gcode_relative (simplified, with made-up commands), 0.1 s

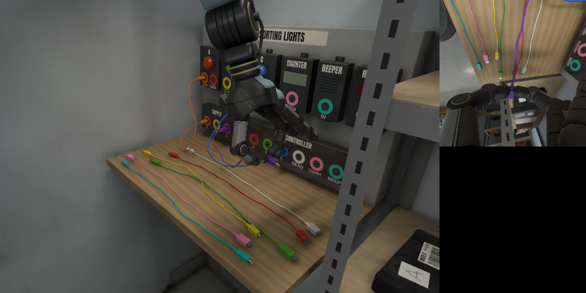R 682 -169 180, 17 -29 -94, 98 0 18, 6, tips 0 -18 157, 30 126 156, 0 12 159, -30 118 163. Camera 255 -535 447, 57 71 -40, 79 -62 3

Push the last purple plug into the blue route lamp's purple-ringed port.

G91 G1 X-2.0 Y11.7 Z19.4 A-0.1 B0.6 C3.7 S0.0
